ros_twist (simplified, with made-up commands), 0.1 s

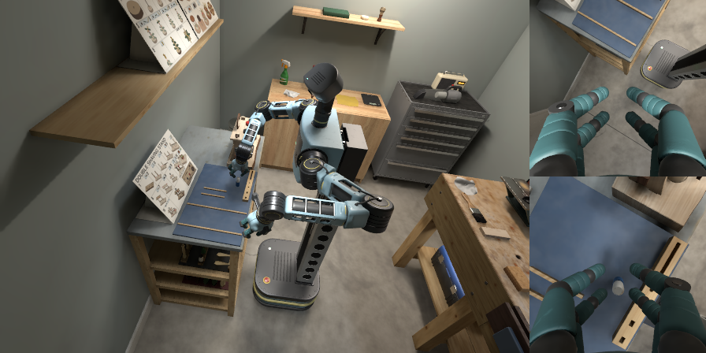R 401 -136 98, 16 -30 -94, -89 -46 0, 29, tips 18 -23 131, 19 23 131, -19 23 131, -19 -22 131. L 263 420 340, 24 -26 -93, -87 -48 -9, 21, tips 19 18 131, 19 -19 131, -19 -19 131, -19 18 131. Base. Camera 249 1031 1155, 0 -74 -67, -99 -9 11

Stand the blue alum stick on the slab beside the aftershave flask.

right_twist: {linear: {x: 0.005, y: 0.009, z: -0.062}, angular: {x: 0.00, y: 0.00, z: 0.00}}
right_gripper: {position: 0.029}
right_thumb: {thumb_x: 0.000, thumb_y: 0.000, thumb_z: 0.000}
right_index: {index_x: 0.000, index_y: 0.000, index_z: 0.000}
right_middle: {middle_x: 0.000, middle_y: 0.000, middle_z: 0.000}
right_ring: {ring_x: 0.000, ring_y: 0.000, ring_z: 0.000}
left_twist: {linear: {x: 0.000, y: 0.000, z: 0.000}, angular: {x: 0.00, y: 0.00, z: 0.00}}
left_gripper: {position: 0.021}
left_thumb: {thumb_x: 0.000, thumb_y: 0.000, thumb_z: 0.000}
left_index: {index_x: 0.000, index_y: 0.000, index_z: 0.000}
left_middle: {middle_x: 0.000, middle_y: 0.000, middle_z: 0.000}
left_ring: {ring_x: 0.000, ring_y: 0.000, ring_z: 0.000}
cmd_vel: {linear: {x: 0.000, y: 0.000}, angular: {z: 0.00}}
